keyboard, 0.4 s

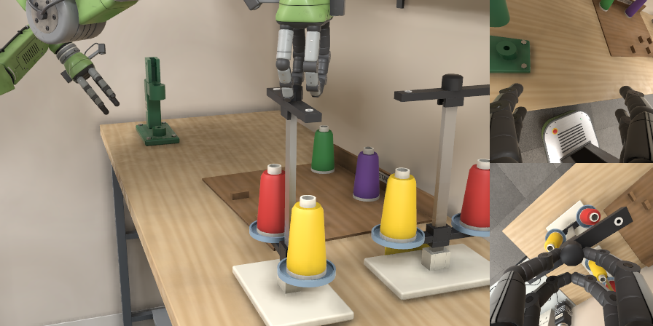R 83 182 897, 0 100 1, 32 -1 95, 25, tips 18 -19 147, 18 22 147, -18 6 142, -18 -6 142. L -365 370 1662, 62 76 -20, 13 -35 -93, 126, tips 18 74 147, 18 -74 147, -18 -74 147, -18 74 147. Base. Camera 516, 0 31 95, 100 1 0

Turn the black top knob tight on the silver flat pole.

R> a11 s10 e50 x15
